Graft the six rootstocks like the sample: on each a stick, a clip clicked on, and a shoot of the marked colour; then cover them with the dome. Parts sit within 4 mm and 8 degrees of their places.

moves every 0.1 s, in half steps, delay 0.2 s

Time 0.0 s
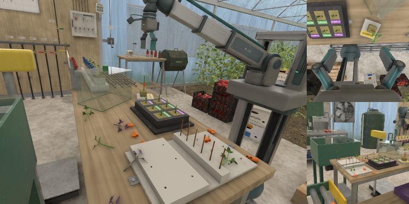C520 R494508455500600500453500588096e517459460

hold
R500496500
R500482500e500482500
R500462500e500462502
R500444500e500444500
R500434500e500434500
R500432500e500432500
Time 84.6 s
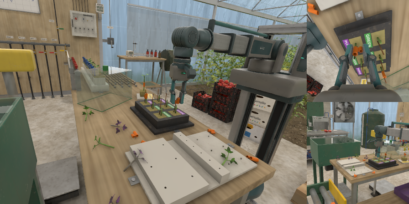C520 R524548398500600500400500492022e545492412

R420480562498624500500
R432486558500622500500
R446494546502616498500
R460500533502604500500
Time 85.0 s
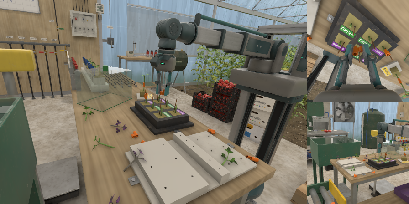C520 R510544406500600499417501556022e532488419

R475502519502572500500
hold
R496500503500516500500
R498500502500506500500
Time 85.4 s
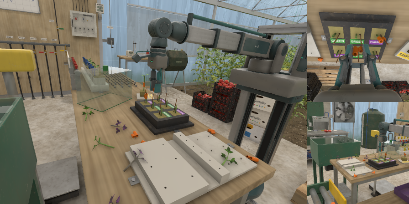C520 R505544410500600500449500586022e528488422

R500500500
hold
hold
R500502500
R500506500
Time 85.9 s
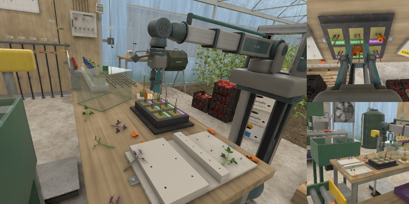C520 R505544411500600500453500588022e528488422

R500510500
R500512500500500498500
R500514500
R500514500
R500514500
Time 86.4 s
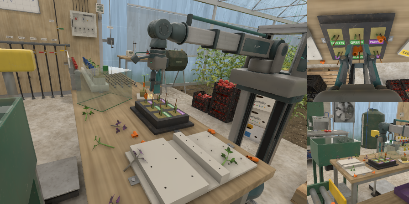C520 R505545411500600500453500588022e527490422

R500514498
R498514498
R498514498
R498514498
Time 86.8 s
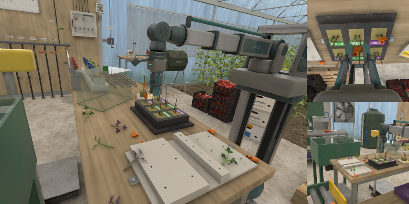C520 R505547410501600500453500588022e527491422

R498514498
R498514498
R498514498
R498514498
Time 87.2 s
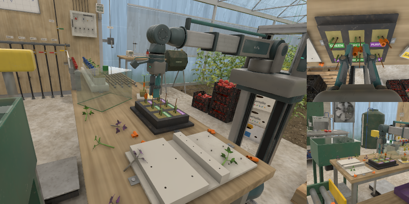C520 R505550410501600500453500588022e527493422

R499514496
R499514496
R498514498
R498514500500500500490
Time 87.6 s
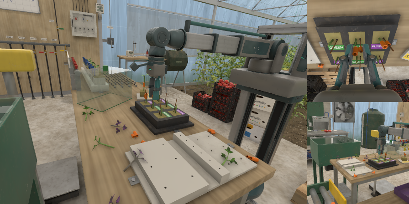C520 R505552410501600500453500588022e527495421

R498514500
R500516500
R500516500
R502516500
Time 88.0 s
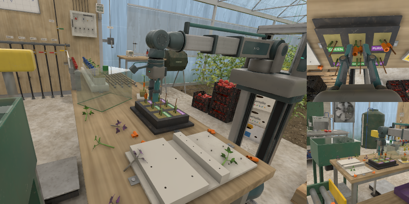C520 R504554409500600500453500588022e526497421

hold
hold
hold
R502506500
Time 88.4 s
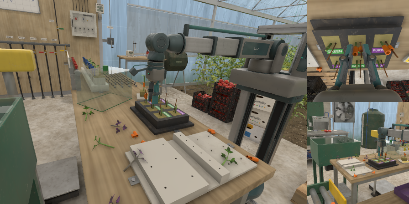C520 R504556409500600500453500588022e526499421

R502508500
R502512500
R502514500
hold
R502514500
hold
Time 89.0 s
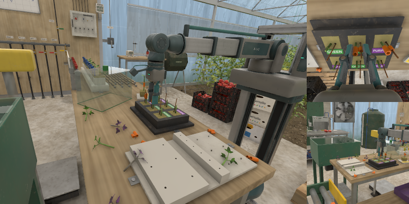C520 R504556409500600500453500588022e526499421

R502512500
R502504500
R502498500
R502496500
R502494500
hold
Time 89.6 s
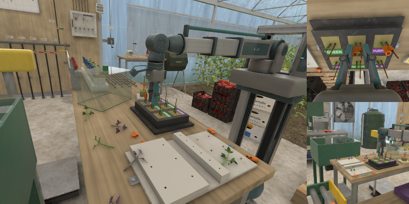C520 R504557409500600500453500588022e526499421

hold
R500500500500500500500
hold
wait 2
R500500500500500500511
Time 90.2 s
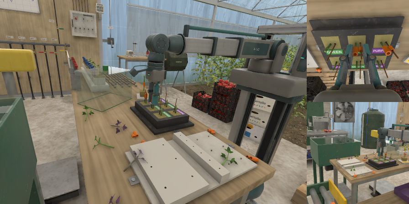C520 R504557409500600500453500588022e526499421

hold
hold
hold
hold
R500500500
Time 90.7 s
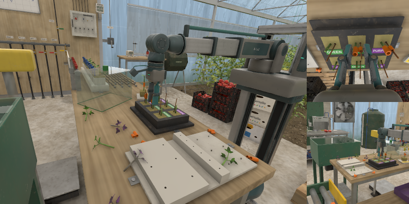C520 R504557410500600500453500588033e527499421

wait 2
R500474498
R499450496500494500500
R494442487500482500500
R487454476500466500497
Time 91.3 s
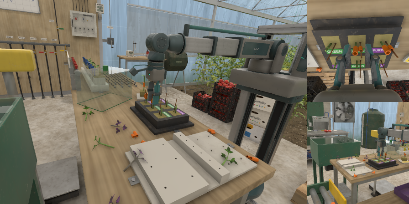C520 R504555409500600500453500588033e526499421

R477478461500442500500
R471500446500422500500
R464520435500404500500
R463532427498394500500
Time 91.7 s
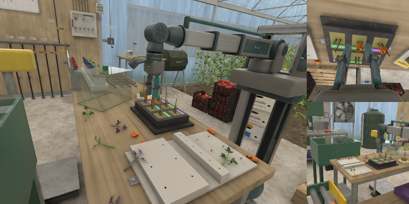C520 R501548404500600500431500573030e523492416

R461538423498388500500
R464542419496386501500
R462546417496386501500
R462552417496390501500
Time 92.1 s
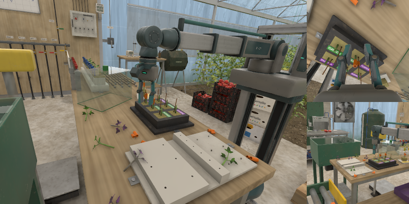C520 R496554392500600499402501522030e517497405

R462556421498400500500
R467556429498414500500
R476544451498440500500
hold
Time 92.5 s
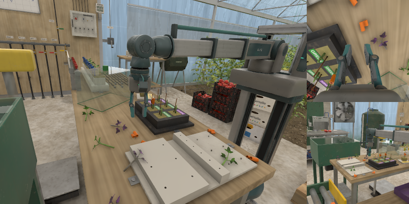C520 R490562379501600498406501466030e510504394

hold
hold
R500500498
hold
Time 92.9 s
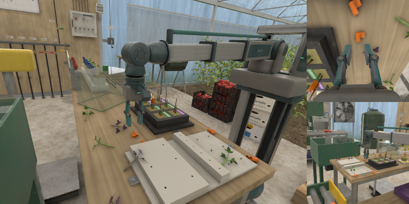C520 R488565376502600498412500453030e508507391

R500502500500500500494
R500516500
R498532500
R498542498500500502500
R500542498
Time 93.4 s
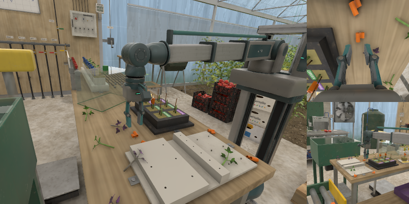C520 R488567376502600498412500453024e508509391

R500534498
R500524500
R500514500
R500508500
